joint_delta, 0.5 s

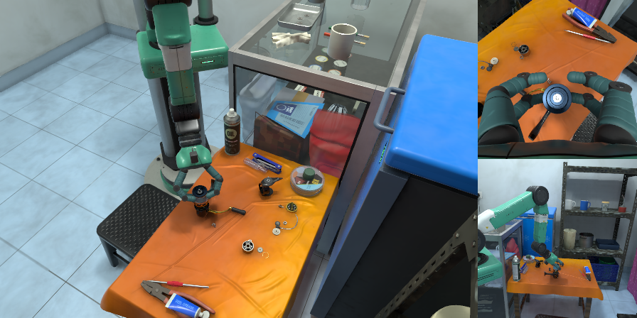R joints 3 57 128 0 -47 90, 586 -24 96, 67 -3 -74, -4 -100 0, 27, tips 18 -22 131, 18 22 131, -18 25 130, -18 -25 131. Torso joints 616. Camera 1104 -75 792, -66 20 -72, 29 96 0

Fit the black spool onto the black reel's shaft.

R501503499499500500533t500484511i500517512m500483506r500518505
